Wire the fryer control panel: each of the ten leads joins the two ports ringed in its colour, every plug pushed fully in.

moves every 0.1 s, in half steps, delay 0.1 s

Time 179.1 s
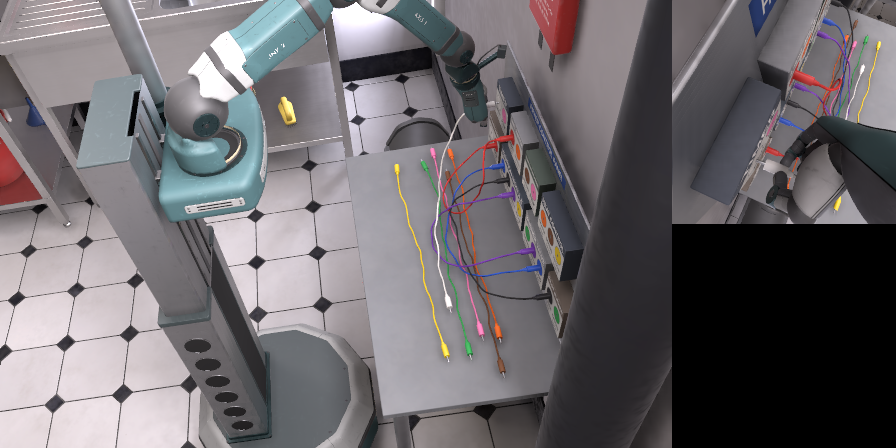C550 R554779562530567567498571430002t518534606i518557608m506545564e480660520

R506498502
R506498502
Ri501495497
Rt500504498i501494497
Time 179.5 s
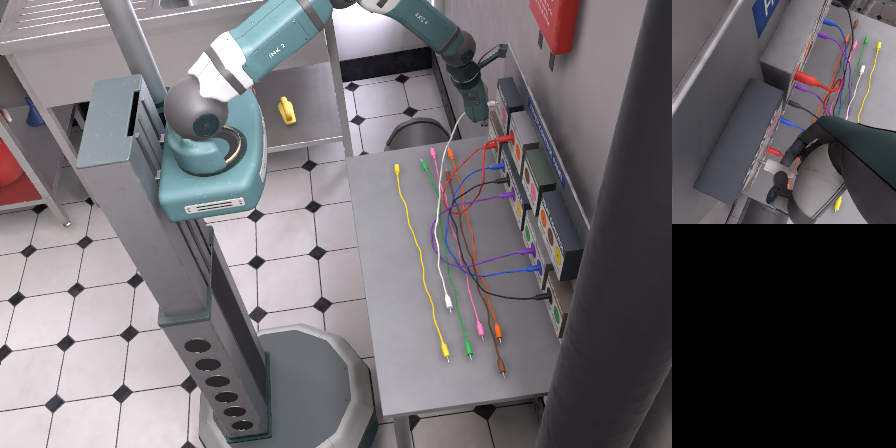C550 R554779562530567567497571430002t518534606i518557608m506545564e481661520

hold
Rt501506497i502493496m500500499
R506500502t502513493i503486491m500500501
R510500502t503522486i505479484
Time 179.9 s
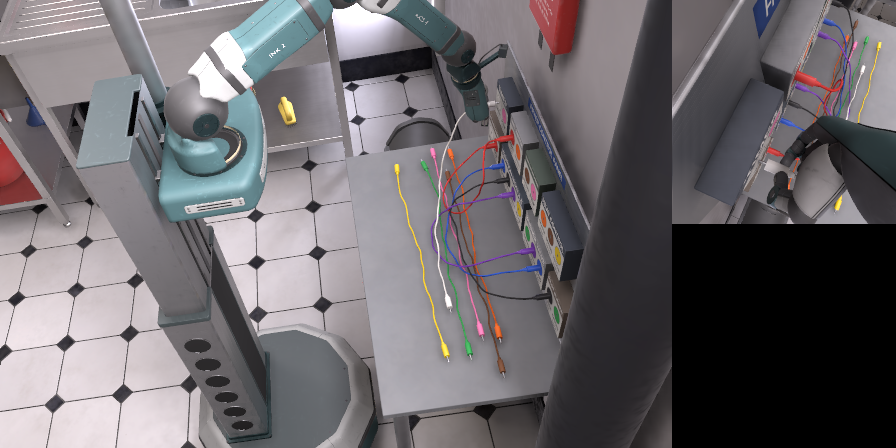C550 R554779562530567567497571430002t517534606i519557608m506545563e481661520

R514498502t504525482i505476481
R516498502t504526482i506475481m500500499
R516498502
R518498502
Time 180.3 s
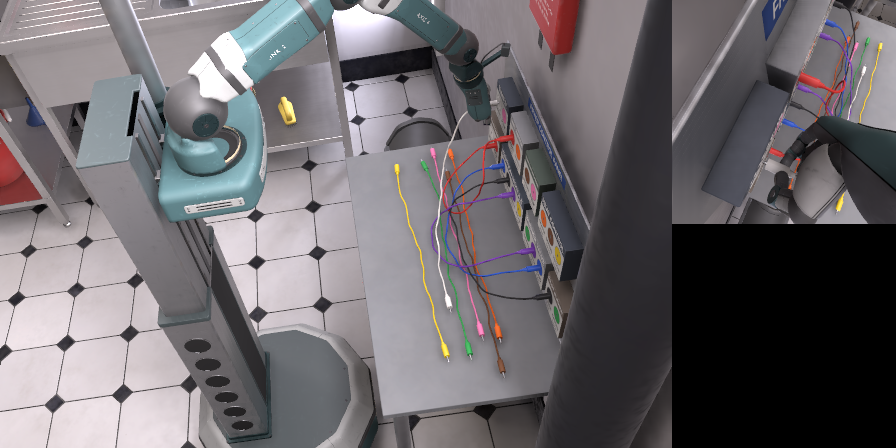C550 R556778563530568567498571430000t517535606i519556608m506545564e481662520

R520498504i506475480
R522498506
R522498506
R516496504
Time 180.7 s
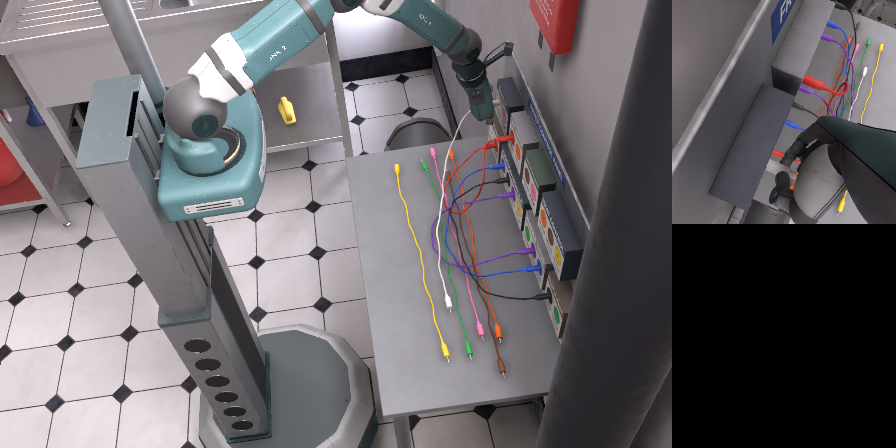C550 R558778563530568567497571430000t515536606i518556608m506545563e482663520

hold
hold
hold
R512498502t503514492i503485491
R508498502t501500500i500499500
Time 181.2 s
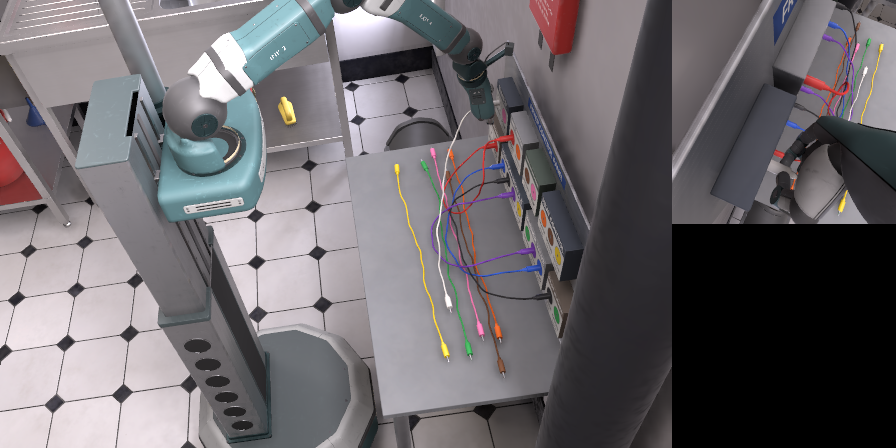C550 R558778563530568567497571430000t515536606i518556608m506545563e482663520

R504500500t500498500i500502500
R500500500t500496500i499504500
R496502502t501493500i499508499m500499503
R492498500t502493500i499506499m500500506
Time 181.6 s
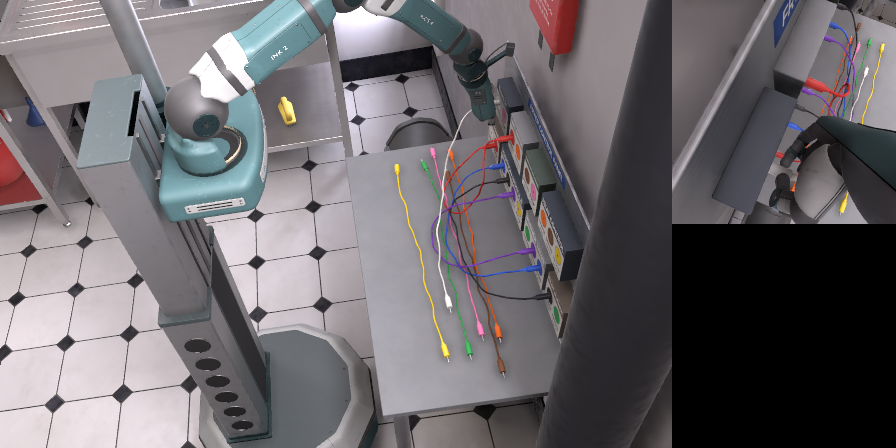C550 R558778562531567567497571430005t515532606i518560609m506545563e482662520

R476484484t503498500m500499507
R458468466500498500500m500500506
R450464454496484494500t501502500m500500505
R450466450492466490500i500499500
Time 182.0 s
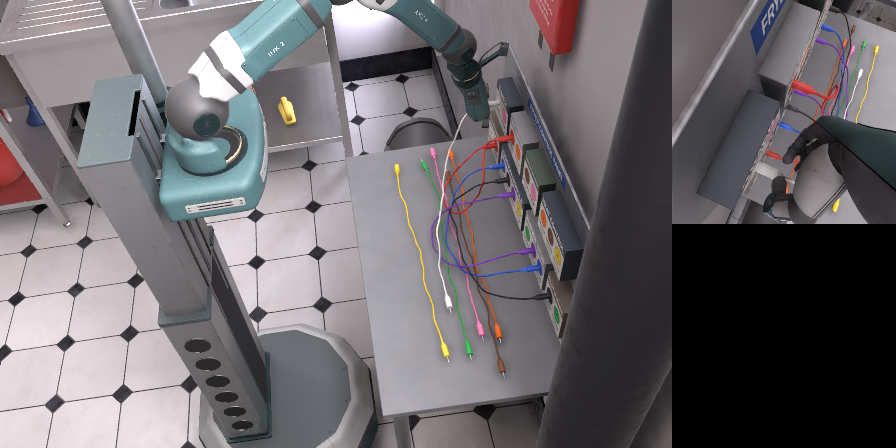C550 R553775559530567567498571430011t517529606i518565608m506544571e479656518

R458476452490454486500
R468488456488450484500
R472496454486448484500
R472500450484448482500
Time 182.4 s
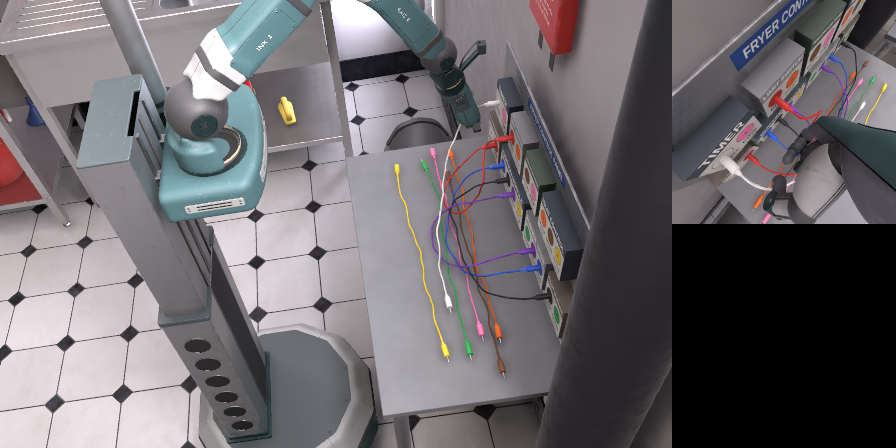C550 R543770549516570570527565429009t518529606i518564608m507544574e475645512

R472506444482448482500m500500501
R474512440480450482500
R476520434478452482500
R476526430476452482500
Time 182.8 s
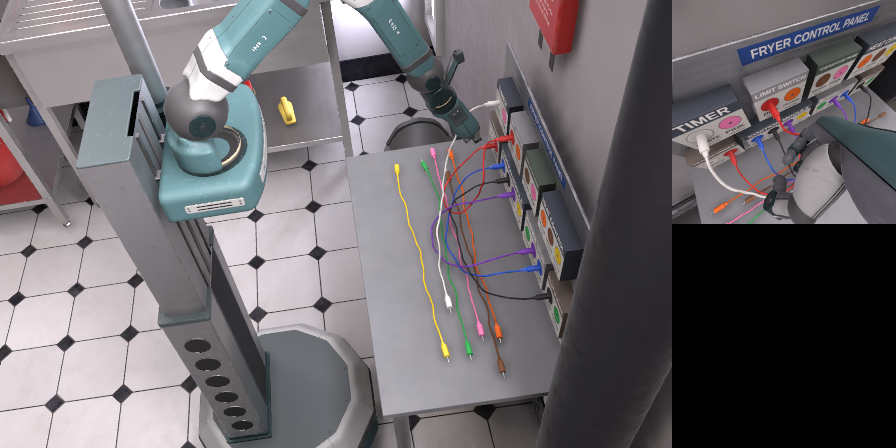C550 R536771537500578562562549438009t518530606i518564608m507544574e474641506

R476534422474454482500
R476542416472454480500
R478552410470456480500
R477560404468458482500
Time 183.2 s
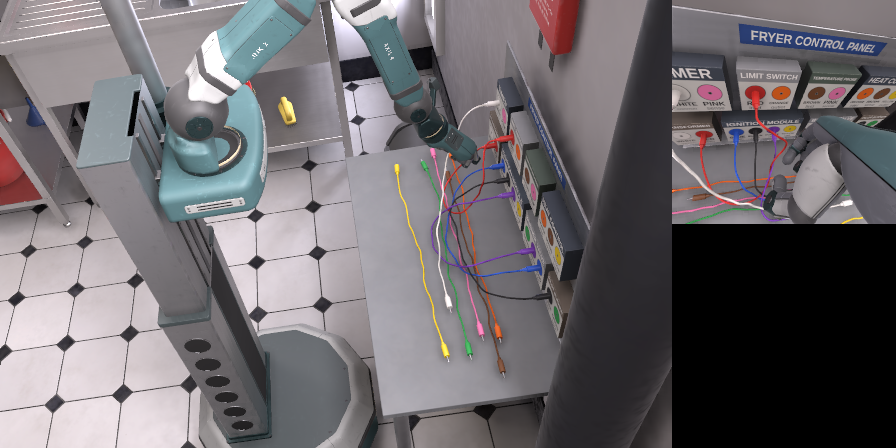C550 R531779520493589545586528458009t518530606i518564608m507544574e477643499

R479564400466462484500
R481568400466466486500
R485572400466470488500
R485574400466472490500
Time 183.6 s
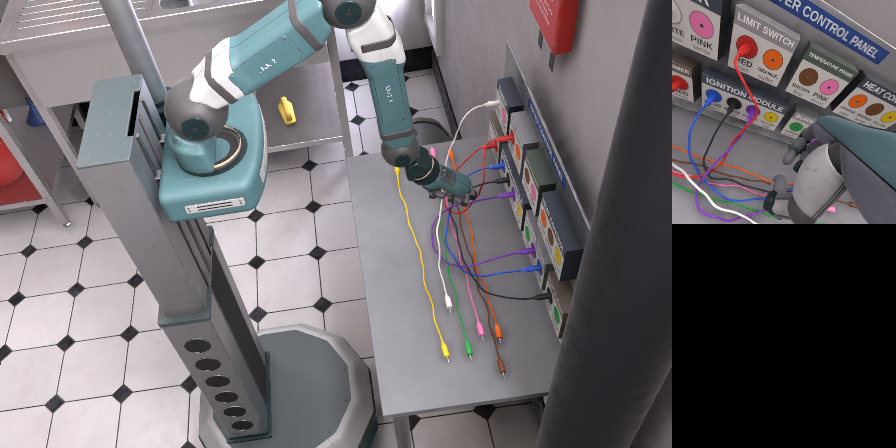C550 R526793498495598519598509480009t518530606i518564608m507544574e485653489

R487574402466476492500
R487576402468478492500
R487578402466478494500
R487576404466480496500
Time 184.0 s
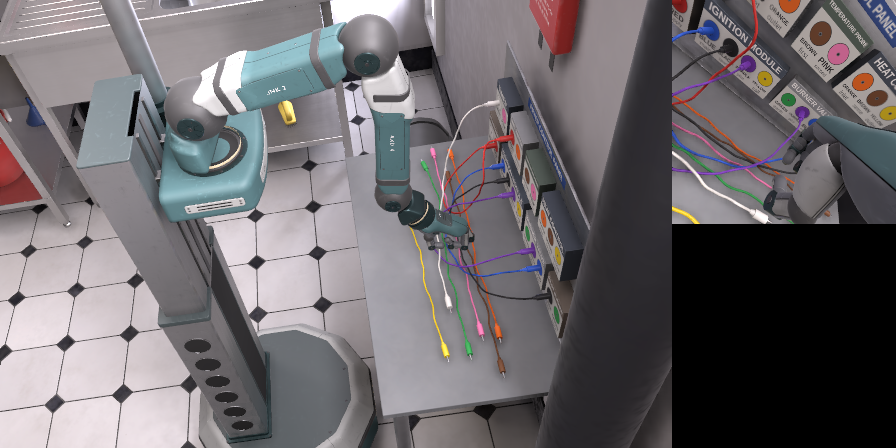C550 R524810476500600494600500498009t518530606i518564608m507544574e492669476

R490564418472484498500
R492548438478488498500
R496526464486492498500
hold
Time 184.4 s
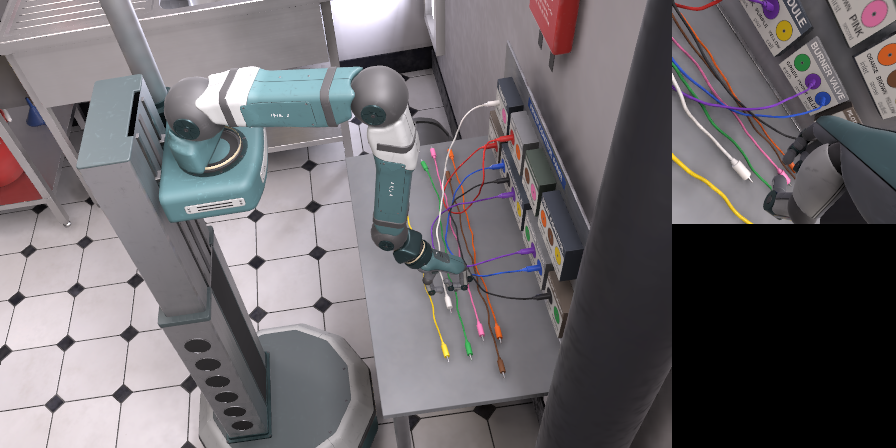C550 R521825457504596472599499512009t518530606i518564608m507544574e494685464

hold
hold
hold
R500514512496494494500
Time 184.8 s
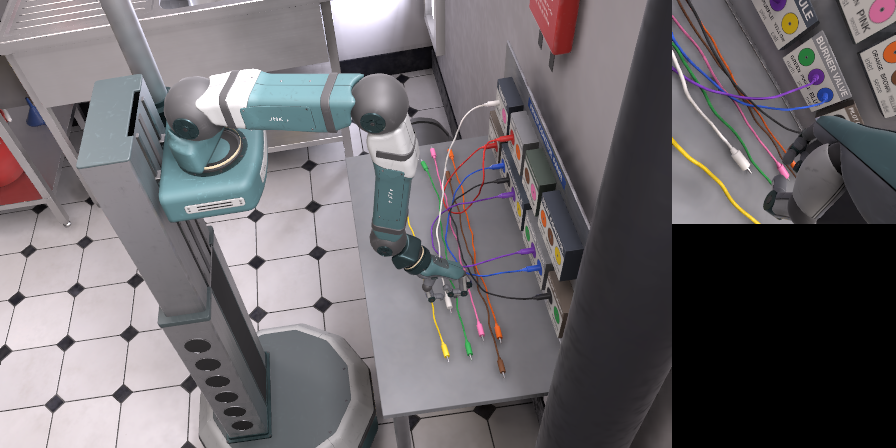C550 R522825457504596471599499512009t518530606i518564608m507544574e494685464

R500528526492486490500
R502538532490484488500
R504540530490486486500
R500538522494490490500
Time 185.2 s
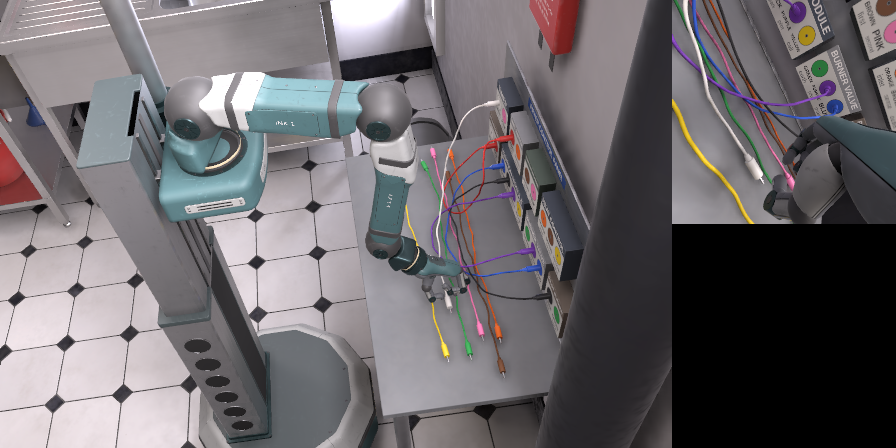C550 R522831462514593467597493522009t518530606i518564608m507544574e495693467

R500532514496494494500
R500526508
R500522504
R500520502
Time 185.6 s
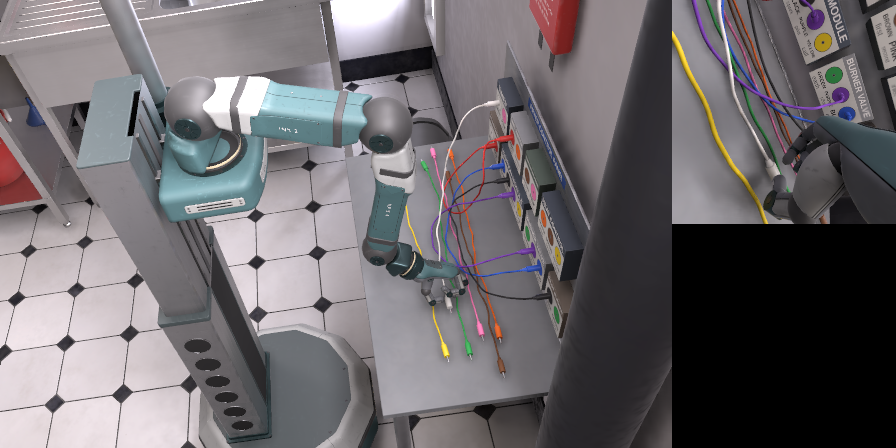C550 R523838464519592465596490526009t518530606i518564608m507544574e495704470

R500518500
R500510500
hold
Rt500504501i501495500
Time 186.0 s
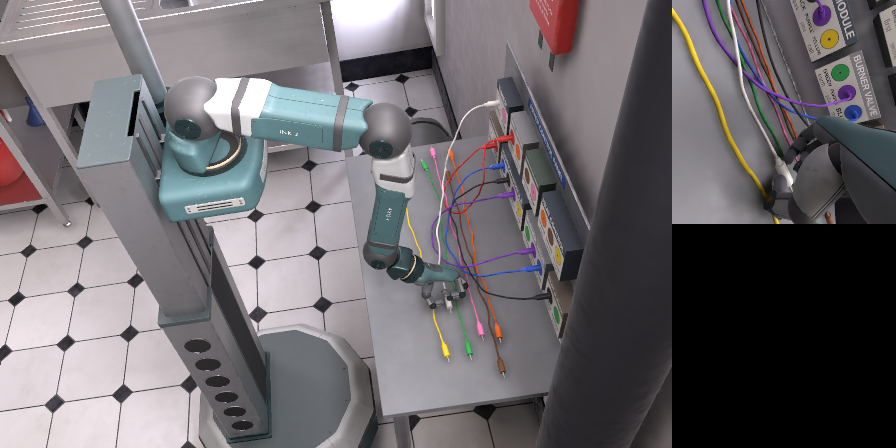C550 R523841464519592465596490526009t517530606i518564608m507544574e495706470

hold
Rt500504500i500495500
Ri500495500
Ri500499500
